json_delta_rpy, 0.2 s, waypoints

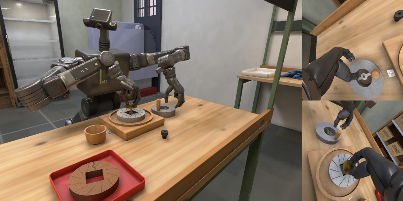R 404 -82 111, 0 0 -100, 77 64 0, 14, tips 15 32 124, 23 60 125, 6 62 125, -10 43 56, -22 42 51. L 461 153 71, -25 -7 -97, -93 -25 26, 47, tips 15 -16 124, 24 -78 125, 6 -77 125, -10 -40 66, -22 -39 59. Base. Camera 1059 -586 394, -68 66 -31, 70 72 1

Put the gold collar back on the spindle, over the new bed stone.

{"right": {"position": {"x": 0.0, "y": 0.0, "z": -5.0}, "rotation": {"roll": 0.0, "pitch": -0.1, "yaw": 0.0}, "grip": 0.00, "thumb": {"thumb_x": 0.4, "thumb_y": 11.7, "thumb_z": -3.7}, "index": {"index_x": -1.0, "index_y": -4.3, "index_z": -2.0}, "middle": {"middle_x": -0.3, "middle_y": -6.9, "middle_z": -2.9}, "ring": {"ring_x": -0.1, "ring_y": 0.3, "ring_z": -0.1}, "little": {"little_x": 0.4, "little_y": 0.0, "little_z": -0.1}}, "left": {"position": {"x": 0.0, "y": -0.1, "z": 0.0}, "thumb": {"thumb_x": -0.1, "thumb_y": 0.0, "thumb_z": 0.0}, "index": {"index_x": 0.0, "index_y": 0.2, "index_z": 0.0}, "middle": {"middle_x": 0.0, "middle_y": 0.0, "middle_z": 0.2}, "ring": {"ring_x": -0.1, "ring_y": -0.2, "ring_z": -0.2}, "little": {"little_x": 0.2, "little_y": 0.0, "little_z": 0.1}}, "base": {"forward": -0.1, "left": 0.2, "turn_left": 0.0}}
